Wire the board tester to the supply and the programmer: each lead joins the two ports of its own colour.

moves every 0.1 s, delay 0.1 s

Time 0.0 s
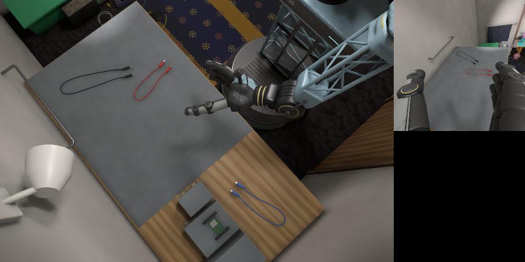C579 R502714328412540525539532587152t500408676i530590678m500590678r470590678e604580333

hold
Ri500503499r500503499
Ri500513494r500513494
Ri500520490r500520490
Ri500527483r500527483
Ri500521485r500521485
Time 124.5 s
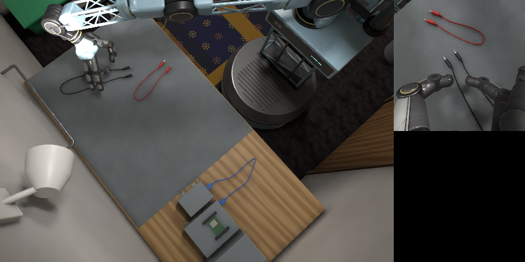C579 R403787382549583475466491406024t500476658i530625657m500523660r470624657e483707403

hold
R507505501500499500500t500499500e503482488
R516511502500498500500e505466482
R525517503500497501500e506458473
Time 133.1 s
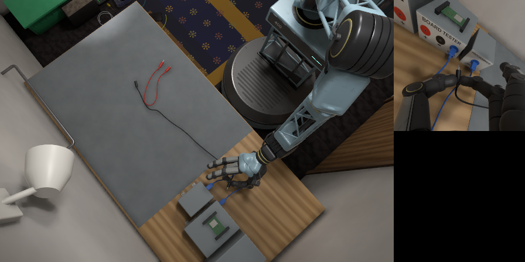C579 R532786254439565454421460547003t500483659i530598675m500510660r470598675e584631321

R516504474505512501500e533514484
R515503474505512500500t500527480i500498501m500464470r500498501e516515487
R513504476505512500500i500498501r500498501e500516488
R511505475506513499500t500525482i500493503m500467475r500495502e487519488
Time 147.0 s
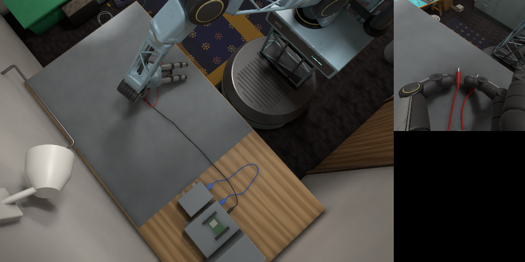C579 R456799388529568567595485473017t500478658i530623659m500519660r470622659e500661373

R500503499
R500505499
R500505500
R500505500
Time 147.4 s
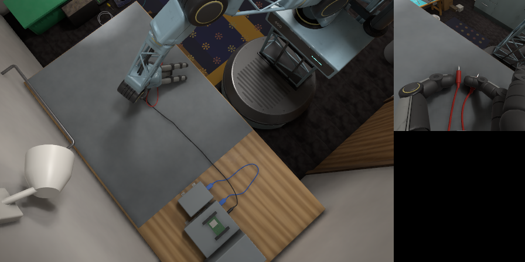C579 R456800388529568567595485473017t500479658i530623659m500519660r470622659e500662373

R500500500
Rt500499501
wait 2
Rt500499501
hold
Rt500502501i500502498m500497500r500503498
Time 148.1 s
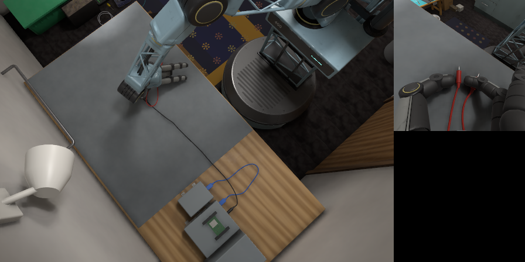C579 R456800388529568567595485473017t500479658i530623659m500519660r470622659e500662373

R500500500t500505500m500495500
Rm500495500
Rt500504500m500495500
Rt500503500m500495500
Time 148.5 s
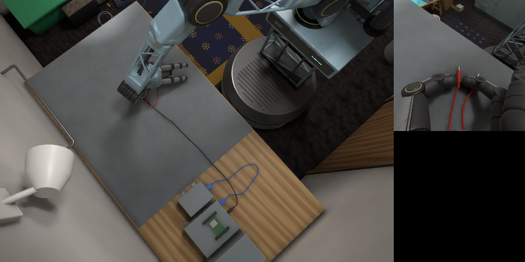C579 R456800388529568567595485473010t500482658i530622659m500515660r470624657e500662373

Rt500503500m500495500
Rt500504500m500495500
Rt500500499m500498498
Rt500502498i500499500m500495496r500495504
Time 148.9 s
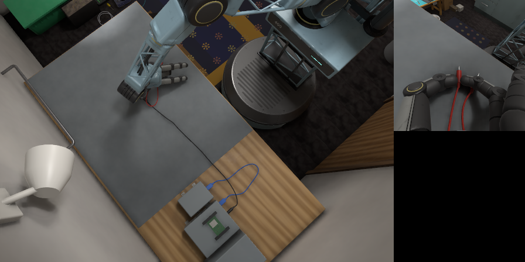C579 R456800388529568567595485473004t500484659i530622660m500512661r470625657e500662373

Ri500495504m500494496r500493506
R500501500t500504498i500493505m500494497r500492506
Ri500495504r500492506
Ri500497502m500493497r500492506
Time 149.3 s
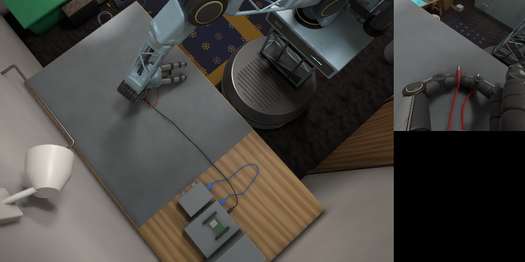C579 R456800388529568567595485473004t500484658i530612668m500512660r470618662e500662373

Ri500499501r500492506
Ri500498501
Ri500497502r500492505
hold
Ri500496502r500492505
hold
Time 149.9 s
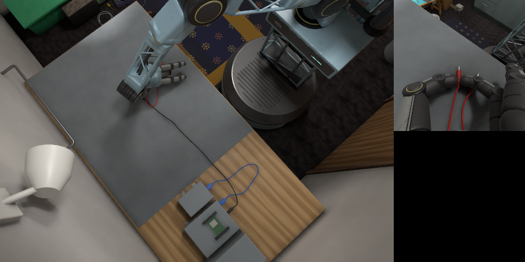C579 R456800388530568566595484473004t500484658i530607670m500511661r470615664e500663373

Rt500505497m500493496r500492505
R503497495500497501500t500511493m500483489
R508492487500493501500t500519487i500499500m500471478r500493505
R515485475501487501500t500524482i500498501m500464469r500493504
R521481465501483500500t500523484i500495502m500466473r500492504
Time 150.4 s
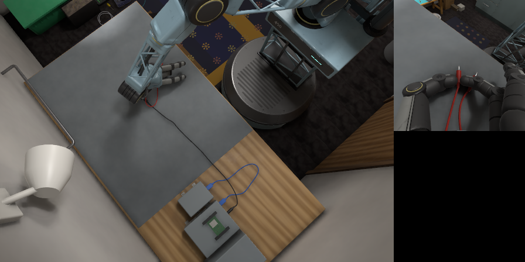C579 R457799386528569567596484477004t500484658i530604672m500511660r470609668e501660372

R525480458502480499500t500521486i500492504m500470478r500492505
R527482457502480499500t500518488i500491504m500475483r500492504
R528486456502480499500t500515490i500491504m500479487r500492504
R528486455502480500500t500513491m500481488r500492504
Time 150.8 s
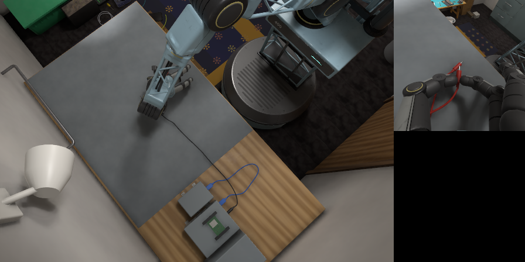C579 R466792371510567573599483502003t500484659i530596676m500511661r470600673e511651361

R528488455503480500500i500499501
R529488455503480501500
R529490455503480501500i500502499r500501500
R530489454503480501500
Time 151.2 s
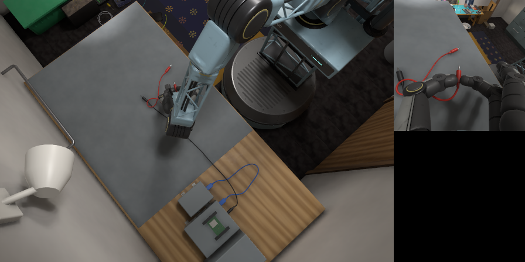C579 R477787353489565575594483529003t500484659i530592678m500511661r470593677e523645350

R530491454503481501500
R529491454502481501500
R530492454502480501500
R530493454502480501500
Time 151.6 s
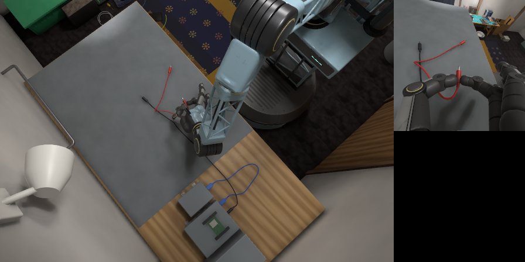C579 R488783335468562572583483552003t500484659i530593677m500511661r470595676e536641339

R531495455502480501500
R530495455502480500500
R530496454501480500500
R530497454501480499500t500515490i500501499m500478486
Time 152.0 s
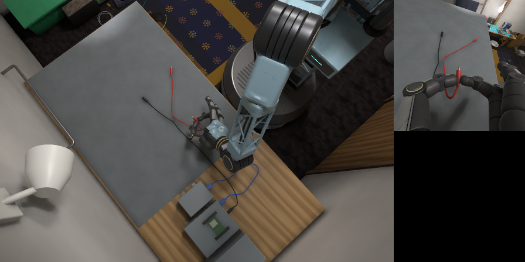C579 R500780316448560561566482573003t500484659i530593677m500511661r470595676e548639331

R530498454502480499500t500517488m500475483
R530499454502480499500t500520486m500471479
R530500454502480499500t500522484m500468475
R530502454502480498500t500524482m500465472
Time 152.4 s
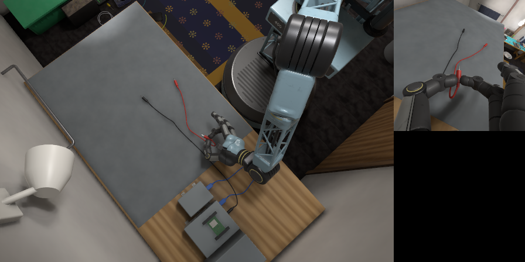C579 R510779299436559549546479586003t500484659i530594676m500511661r470595676e558639324

R530503454502479498500t500525480m500464469
R529504454502480497500
R529504454503480497500
R529505454503480497500
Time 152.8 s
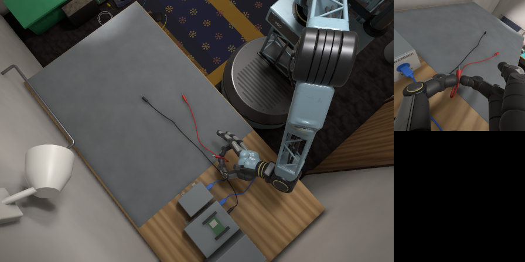C579 R523781278425560529516475595003t500484659i530594676m500511661r470595676e566641319

R529507454504480497500
R529507454504480497500
R528508454504480498500
R526508455504480498500
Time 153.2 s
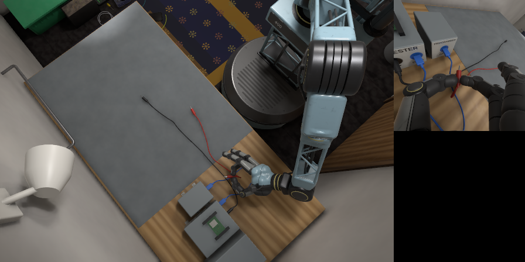C579 R535783259423562512489469594003t500484659i530594676m500511661r470595676e572645314

R524508456504480499500
R522509457504480499500
R520509458504480499500
R516510461504480499500
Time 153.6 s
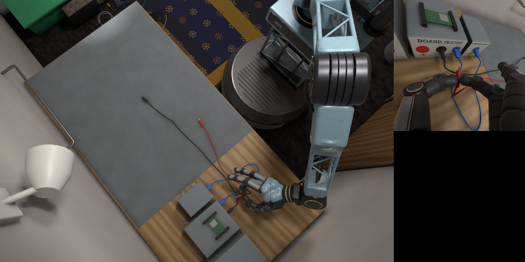C579 R545786241423563495464463586003t500484659i530594676m500511661r470595676e577650310

R508510469503482500500
R501508480501486500500
R496506490500491500500
R495504496500494500500
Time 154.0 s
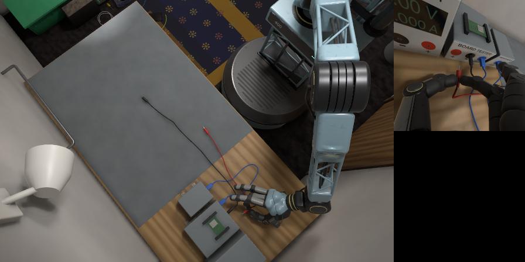C579 R549790227426564480445459573003t500484659i530594676m500511661r470595676e579654307

R496502498t500524481i500499501m500466472r500499500
R498501499t500521484i500495503m500470477r500495502
Rt500518487i500492503m500474482r500492503
Rt500515489m500479486
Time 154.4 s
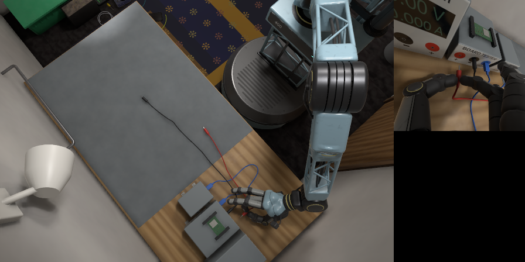C579 R548791226427564476441459570003t500484659i530593677m500511661r470593677e578654307

Rt500513490i500499500m500481488r500499500
Ri500504499r500504499
Ri500506498r500505498
R499499500
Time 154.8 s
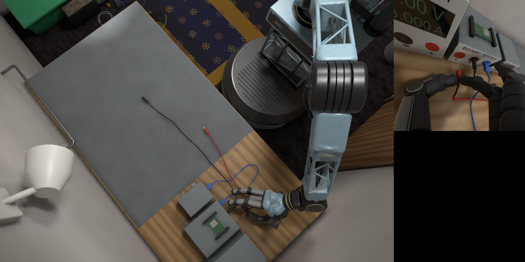C579 R548792226427564476441459570003t500484659i530589678m500511661r470589679e578654307

R495498497502500498500i500503499r500503499
R492497494503500497500
R490497492504500496500
R492498493503500497500
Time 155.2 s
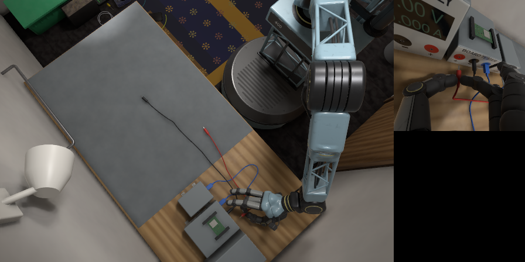C579 R547791225428565477441458569003t500484659i530593677m500511661r470593677e576654308

R494499494502500498500
R495499496
R496500497
R496499498
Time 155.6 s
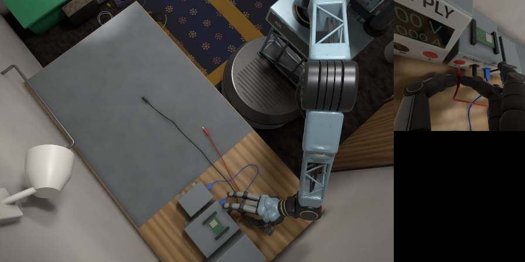C579 R544791222430569480439458567003t500484659i530594677m500511661r470594677e573655308

R496500498
R496499498
R497499498
R497499498500499500500
